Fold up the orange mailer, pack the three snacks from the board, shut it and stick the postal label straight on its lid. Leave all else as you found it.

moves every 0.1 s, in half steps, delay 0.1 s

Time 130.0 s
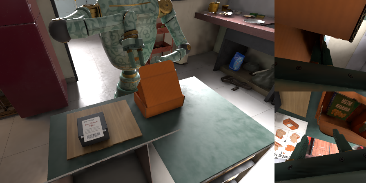C538 R500585412521587455554528579060e421541411 L551618418541511410591503542003e584608514

R546478471510440533500
R558494464508438528500 L500500500
R562498462508438526500
R564500464508438526500
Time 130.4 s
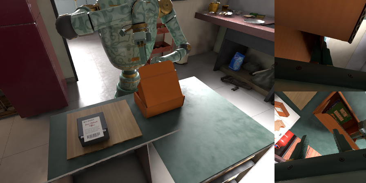C538 R508578406514594470509529595065e431540410 L551618418541510409591503542003e584608514

R560506464508440524500
R541530477507458516500e555536508
R518552495507478510500e526548506
R495552518504492504500
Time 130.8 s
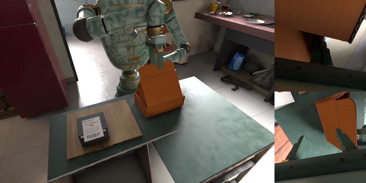C538 R520581400508598481467520592072e445544412 L551618418541510409591503542003e584608514

R485538539
R481530543502500502500
R485530539506500502500
R488532529508500503500
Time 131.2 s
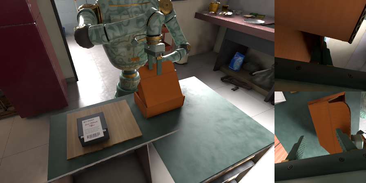C538 R518590406506599484463517591072e444550412 L551618418541510409591503542003e584608514

R490538525508500503500
R493540518506502504500
R495542510
R498538504500500500500
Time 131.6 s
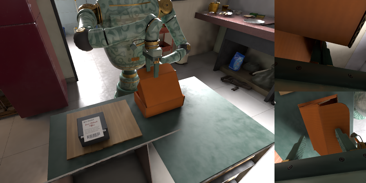C538 R516597410504599489463511592072e443554412 L551618418541508409591503542003e583608515

R502534498494500498475
R500530500488500497500
R498524502484500493485
R496526504481500491500
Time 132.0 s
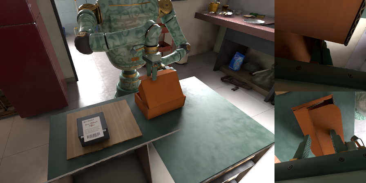C538 R516602411505599487463514592047e442557412 L552618417543508410590502543003e583608514

R498528502479502491500
R502526500480502493500e494530504
R502514498482500495500
R500508498488500497500
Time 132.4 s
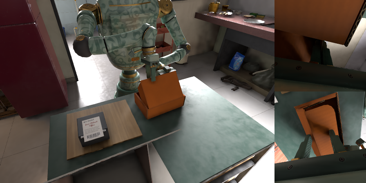C538 R516605412510596474464528589044e439562413 L552618417543509410590502543003e583608514

R500506498
hold
hold
hold
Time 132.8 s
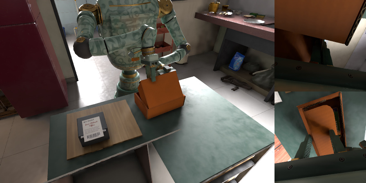C538 R516606411512594469464533588044e439563413 L552618418543509410590502543003e583608514

L496498500500502504512
hold
L498500502
R500502498500500500500
